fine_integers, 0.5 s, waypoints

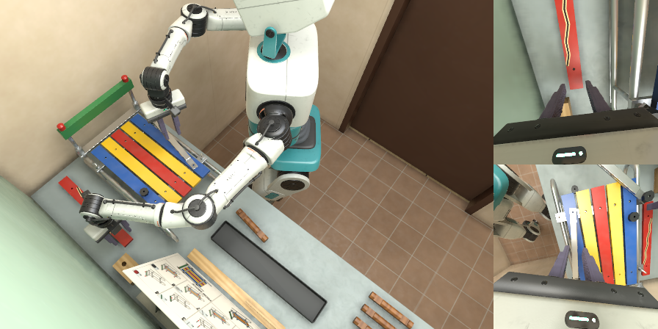R 392 164 221, -2 4 -100, 83 56 1, 32. L 541 485 56, 0 0 -100, -58 -82 0, 50. Base. Camera 102 820 1255, 2 -47 -88, -100 -7 2
39226,16425,22147,-14565,-27386,-414,3218,54070,48496,5550,-29914,9533,3,5021,0,0,0

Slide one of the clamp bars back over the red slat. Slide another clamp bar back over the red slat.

37126,16883,19880,-12207,-28933,-4,3218,53170,48330,17079,-29811,9812,-30,3221,0,-1,1
